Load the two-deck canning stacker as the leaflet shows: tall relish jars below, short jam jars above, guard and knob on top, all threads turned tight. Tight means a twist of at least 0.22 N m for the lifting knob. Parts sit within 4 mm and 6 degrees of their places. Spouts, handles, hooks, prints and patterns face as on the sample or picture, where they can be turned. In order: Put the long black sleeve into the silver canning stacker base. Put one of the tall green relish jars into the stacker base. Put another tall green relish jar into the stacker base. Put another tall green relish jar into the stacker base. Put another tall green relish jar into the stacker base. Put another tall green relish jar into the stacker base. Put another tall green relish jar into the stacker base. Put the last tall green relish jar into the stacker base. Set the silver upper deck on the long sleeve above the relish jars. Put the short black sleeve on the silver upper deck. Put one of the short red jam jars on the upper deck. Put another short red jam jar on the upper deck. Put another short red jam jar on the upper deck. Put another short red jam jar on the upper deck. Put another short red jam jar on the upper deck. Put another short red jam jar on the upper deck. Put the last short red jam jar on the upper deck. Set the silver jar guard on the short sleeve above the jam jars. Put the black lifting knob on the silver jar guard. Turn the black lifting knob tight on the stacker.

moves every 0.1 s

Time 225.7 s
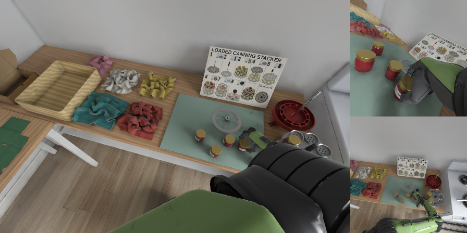C557 R589690334479596518466476591048t515514624i524576625m506576625r490541566e608594258 E475557

Rt501519498i499492499m500491498
Rr500500497
Rt501518497i499491498m500490497r500500497
hold
Rr500500497
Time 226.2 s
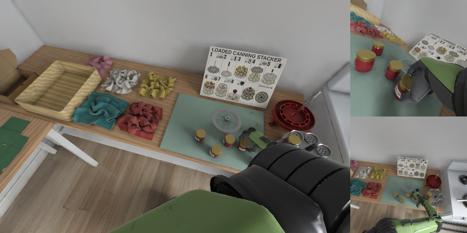C557 R589690334479596518466476591046t515515624i524576625m506575625r490541561e608594258 E475557

R500499500
R500495500500497500500m500490498r500501497
R500489500500494500500
R501482501500490500500
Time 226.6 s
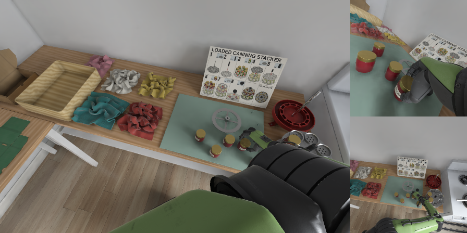C557 R589688334479596518463476590046t515515624i524576625m506575625r490541558e609592259 E475557

R503476501500487500500i499492499m500491498r500501498
R513471506500485500500
R526468512499487500500
R538470516499492501500
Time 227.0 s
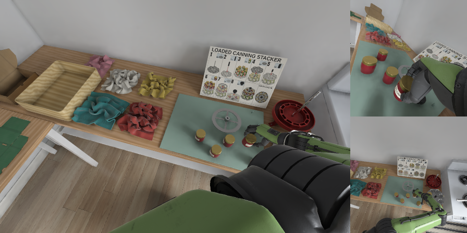C557 R594677336476596513447476581046t515515624i524576625m506575625r490542556e614581268 E475557

R543472517
R545473516500501500500
R545473515501502500500
R545472512501504500500
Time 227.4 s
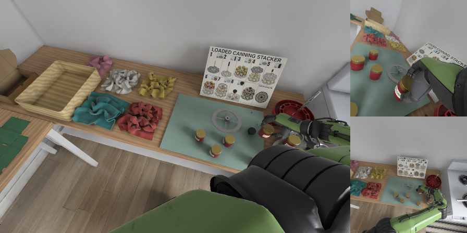C557 R612666343475596512446476580046t515515624i524576625m506575625r490542556e614576275 E475557

R546471508501504500500
R546470503501505499500
R545470498501505499500
R544471490501505499500
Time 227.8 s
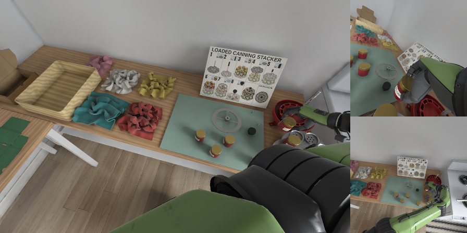C557 R629655344476596515450475583046t515515624i524576625m506575625r490542556e614574279 E475557

R542472483501506500500
R539476475500506500500
R534479471500506500500
R527483471499505500500
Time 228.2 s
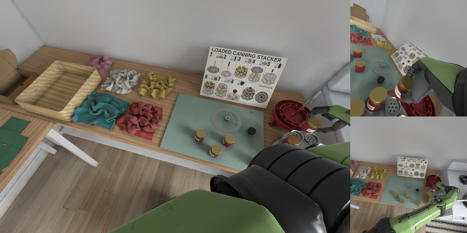C557 R648643335478596518458474587046t515515624i523576625m506575625r490542556e613575279 E475557

R519487475499504500500
R512492481
R506495488500501500500
R502497494
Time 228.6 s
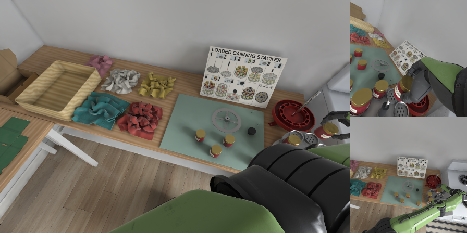C557 R654640327478596518461475589046t515515624i523576625m506575625r490542556e613576278 E475557

hold
hold
hold
B500500495
B500500481
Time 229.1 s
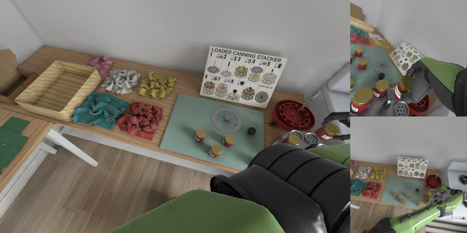C557 R654639327478596518461475589046t515515624i524576625m506575625r490542556e613576278 E475557

R500500499500501500500 B500500465
R501500498 B500500457
B500500464
B500500481
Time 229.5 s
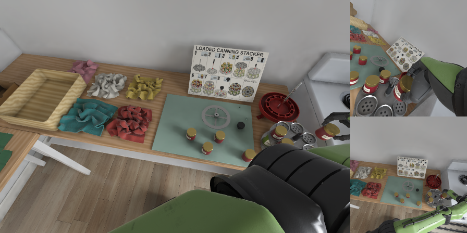C557 R654640327478596518462475589046t515515624i523576625m506575625r490542556e613577278 E475557

R498498502
hold
hold
hold
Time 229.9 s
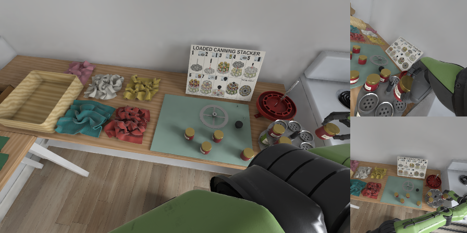C557 R654639327478596518462475589046t515515624i523576625m506575625r490542556e614576278 E475557

hold
R499505496
R497513493499499499500t500519497r500501500
R496523489499500498500
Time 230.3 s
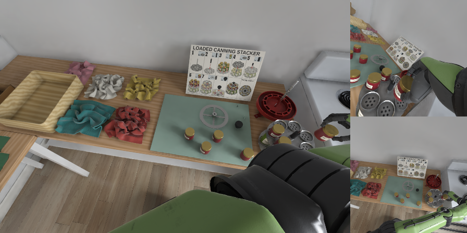C557 R654642326479596517462475589046t515515624i523576625m506575625r490543556e613577277 E475557

R496529486499501497500
R497534487499505498500
R498535492499508498500
R499530496500510499500
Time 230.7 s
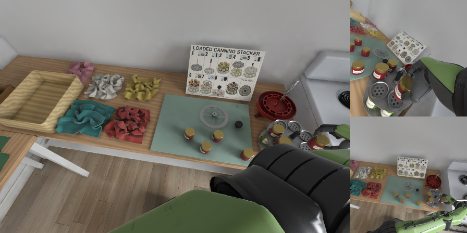C557 R653655321482597517466478591046t514515624i523576625m506575625r490543556e612582272 E475557

R499524499500510500500
R500517500500508500500
R500512500500505500500
R500509500500504500500
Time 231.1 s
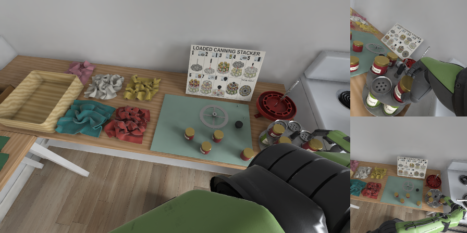C557 R653664321485597519477478595046t514515624i523576625m506575625r490543556e611586270 E475557

R500507500500503500500t501514498i500494499m500493498
R500504500t500505500i500498500m500498500
Rt500499500i500501500m500501500
R500500500500500500500t500498500i500502500m500502500
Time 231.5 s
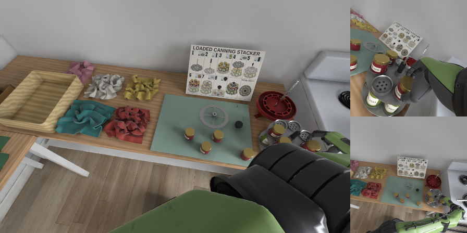C557 R653666321485597520480478595048t514513625i524577625m506576626r490543556e611587270 E475557

Rt500497500i500504500m500503500
Rt500496500i500504500m500504500
Rt500496500i500506500m500507500r500498504
Rt501498500r500499505
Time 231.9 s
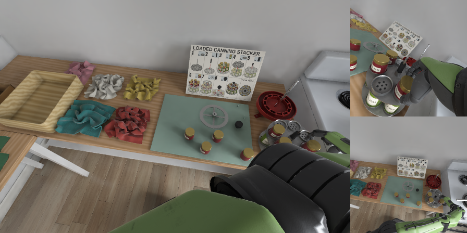C557 R653666321485597520480478595058t514509624i524582625m506582626r490542558e611587270 E475557

Rr500499505
Rr500499505
Rr500499505
Rt500501500r500499504
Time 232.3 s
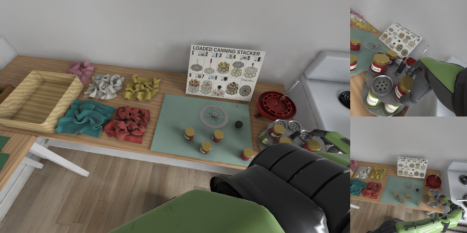C557 R653666321485597520480478595060t515509624i524584625m506584626r490541565e611587270 E475557

hold
hold
R500497500
R500491500e500491500
R500482500e500483500
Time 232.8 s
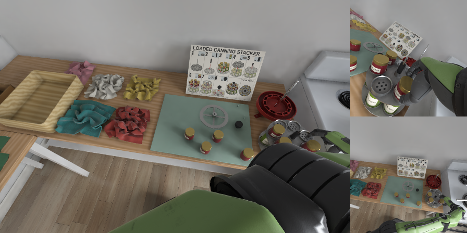C557 R653665321485597519480478595060t515510624i524584625m506584626r490541566e611587270 E475557

R499475500e500477500
R498473499e500476501
R498474499e500476500
R499478500e500478499
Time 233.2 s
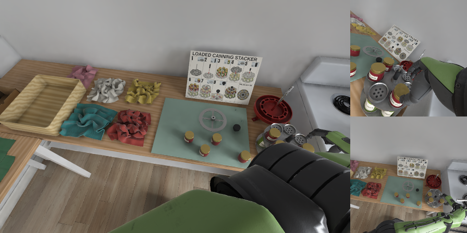C557 R653665321485597520479478595060t515510624i524584625m506584626r490541566e611587270 E475557

R499486500e499483499
hold
hold
hold
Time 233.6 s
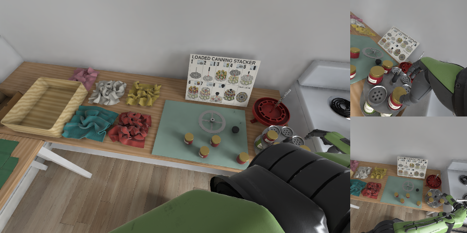C557 R653666321485597519480478595060t515510624i524584625m506584626r490541566e611588270 E475557

hold
hold
R495502498499498501500t500499500i500502500m500501500
R488504496499496502500
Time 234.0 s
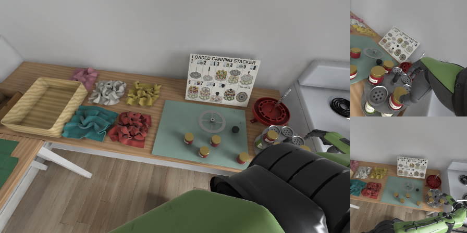C557 R651666320484597518478478595060t515509624i524585625m506585626r490541566e611587269 E475557

R479508493498492503500
R470510492498489505500t500499500
R461511495498487506500
R455511499498487507500
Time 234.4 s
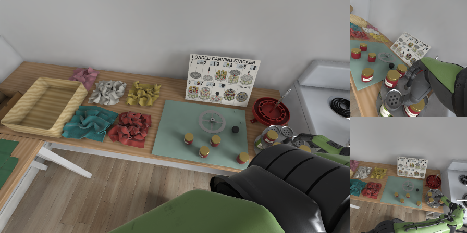C557 R638671318475596513465479591062t515509624i524585625m506585625r490541566e612586266 E475557

R451511504499488506500
R450510507500489505500
R451510508501491504500
R451510508501493503500
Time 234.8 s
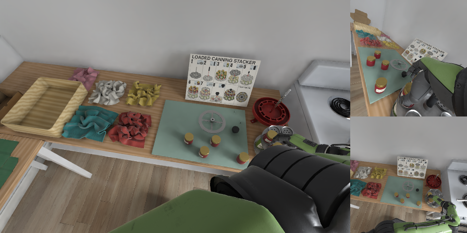C557 R617675320467594509454476585062t515509624i524585625m506585625r490541566e613583264 E475557

R451513506500496502500
R452515504
R455517501500502500500
R460518498500504499500
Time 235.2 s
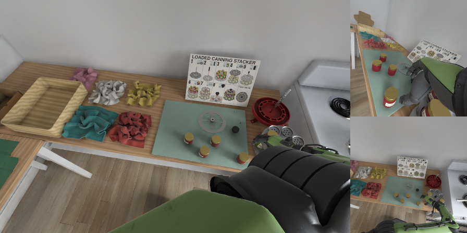C557 R598682322466594508453476585062t515509625i524586625m506585625r490541566e613584261 E475557

R470518498500507499500
R480517498499508499500
R489513499500507499500
R495509500500504499500
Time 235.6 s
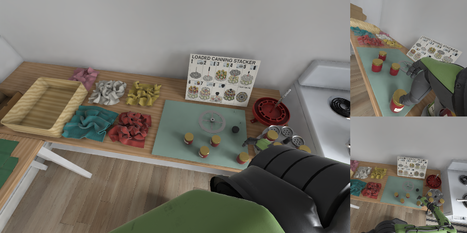C557 R591688321469594511461477589062t515509625i524586625m506585625r490541566e611589256 E475557

R499504500500502500500
hold
hold
hold
R500504499500502500500
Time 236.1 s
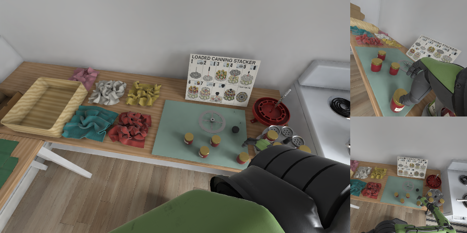C557 R591689321469594511463477590062t515509625i524586625m506585625r490541566e610590256 E475557

R500509499500505500500
R500515499500508500500
R500520499500510500500
R500523499500511500500
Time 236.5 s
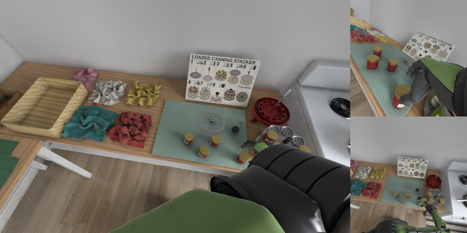C557 R591696321470594515474477594062t515509625i524586625m506585625r490541566e606596253 E475557

R500524499500511500500
R499522500500509500500
R499518500500507499500
R499513500500505499500
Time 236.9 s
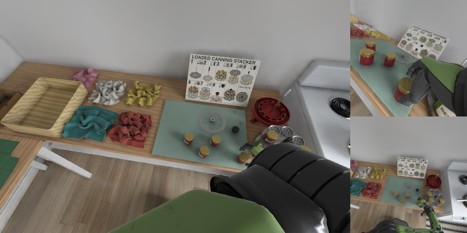C557 R591704321472594518485477596062t515509625i524586625m506585625r490541566e600605251 E475557

R500509500500503500500
R500505500500502500500
hold
hold
Rt500504500i500495500m500496500
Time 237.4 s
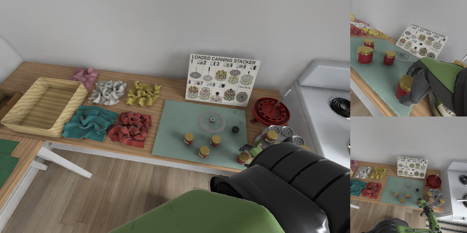C557 R591706321473594519487477596062t515509625i524586625m506585625r490541566e598607251 E475557

Rt500505500i500494500m500495500
Rm500495500
Rt500504500i500495500m500495500
Rt500504500i500495500m500495500
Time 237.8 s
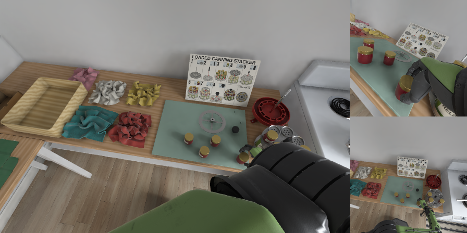C557 R591706321473594519487477596051t515513625i524579625m506579626r490541566e598607251 E475557

Rt500504500i500495500m500495500
Rt500499500i500501500m500498500
Rt500506499i499498500m500498499
Rt501513498i499494499m500495498r500500497
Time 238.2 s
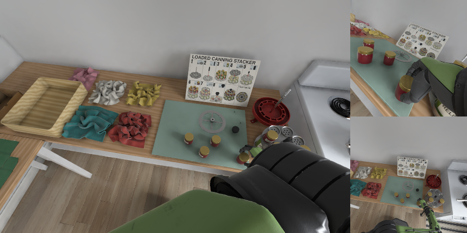C557 R591706321473594519487477596049t515514625i524578625m506577626r490541566e598607251 E475557

Rt501518497i499491499m500492498
Rm500492498r500500497
Rt501517497i499490499m500490498r500500497
hold
Rm500491498r500500497
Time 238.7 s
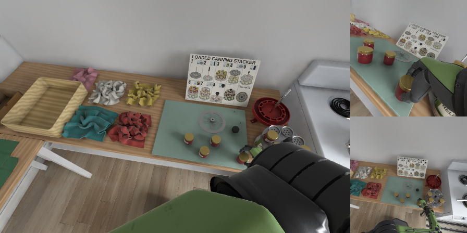C557 R591706321473594519487477596046t515516624i524577625m506576625r490541561e598607251 E475557

Rr500501497
R500499500
R500493500500497500500t501518497r500501497
R501485501500495500500
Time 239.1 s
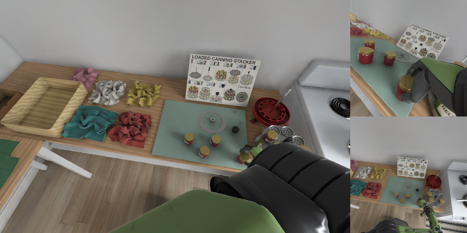C557 R591704321472594518485477596046t515516624i524577625m506575625r490542557e599606250 E475557

R502474504500491500500
R505466509499490500500r500501499
R510462519497492501500
R515461529495496502500
